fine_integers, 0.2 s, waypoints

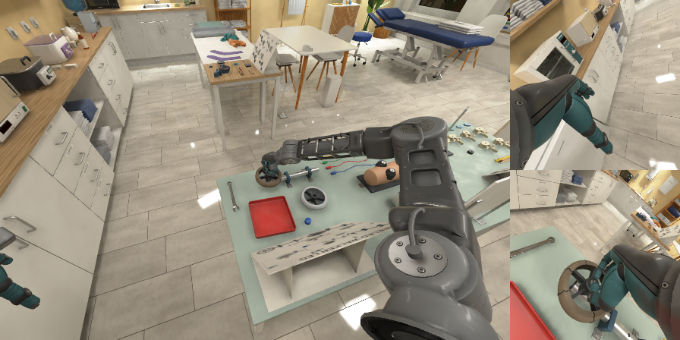R 455 -629 94, -1 1 -100, 89 -46 -1, 2, tips 18 34 106, 19 57 108, 7 44 63, -10 42 56. L 600 60 391, 0 0 -100, -100 0 0, 96, tips 15 12 123, 21 -106 124, 4 -106 125, -13 -107 122. Head -60 47. Camera 200 -69 766, 35 -59 -73, -86 -51 0
45490,-62910,9417,-26747,-16269,53,217,1768,3359,10611,1941,5717,10810,663,4436,6313,-989,4221,5638,59987,5960,39053,22212,-22197,3,9600,1511,1198,12309,2107,-10567,12423,400,-10621,12529,-1251,-10689,12155,-10393,8195

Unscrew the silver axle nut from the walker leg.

45442,-62905,9213,-24998,-18707,67,0,1777,3897,10295,2044,4871,10318,663,4439,6299,-984,4141,5689,59965,5984,39055,22235,-22185,-10,9600,1511,1198,12309,2107,-10567,12423,400,-10621,12529,-1251,-10689,12155,-10365,8198
